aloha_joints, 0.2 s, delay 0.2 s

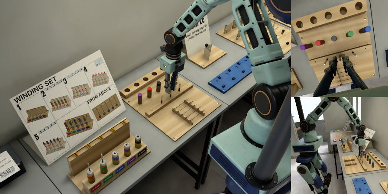R joints 13 46 16 104 -23 32 8, 517 1 80, 0 0 -100, 17 -99 0, 20. Torso joints 428. Base. Camera -303 677 1049, 60 -39 -70, -54 -84 1
[0.220, 0.811, 0.286, 1.821, -0.397, 0.564, 0.146, 0.14, 0.428, 0.000, 0.000, 0.000]

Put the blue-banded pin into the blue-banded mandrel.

[0.219, 0.815, 0.284, 1.821, -0.398, 0.560, 0.146, 0.00, 0.428, 0.000, 0.000, 0.000]
